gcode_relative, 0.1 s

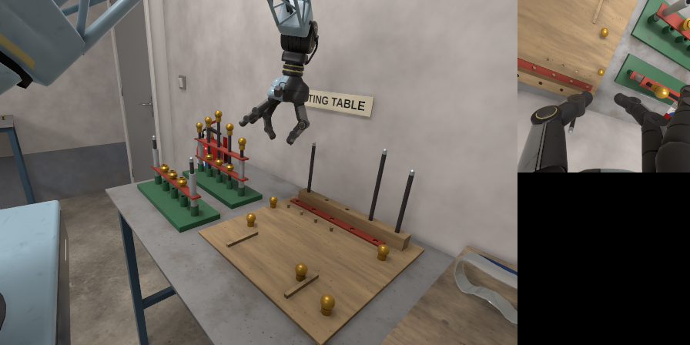R 742 410 268, -6 10 -99, -48 87 11, 37, tips 0 -32 176, 30 125 157, 0 29 178, -30 125 157. Camera 219 -256 466, 52 78 -36, 84 -54 4

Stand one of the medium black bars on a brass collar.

G91 G1 X22.5 Y-1.5 Z1.2 A0.3 B0.1 C-1.8 S37.7
